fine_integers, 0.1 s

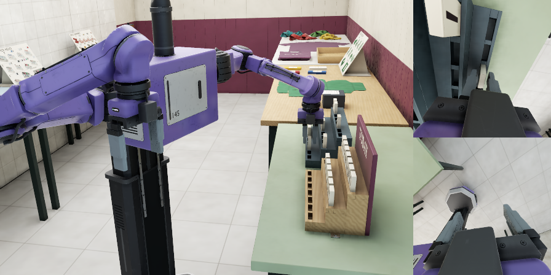R 328 -408 330, 0 0 -100, 0 -100 0, 94. L 318 506 64, 0 0 -100, -92 -39 0, 26. Base. Camera 908 -959 648, -56 75 -34, 81 58 -4
32757,-40781,33017,-31415,3,-10,9400,31759,50607,6363,-26162,17316,-40,2577,0,0,0

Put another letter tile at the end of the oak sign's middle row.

32758,-40780,33015,-31416,1,-8,9400,31754,50595,6369,-26168,17308,-44,0,2,-8,-1
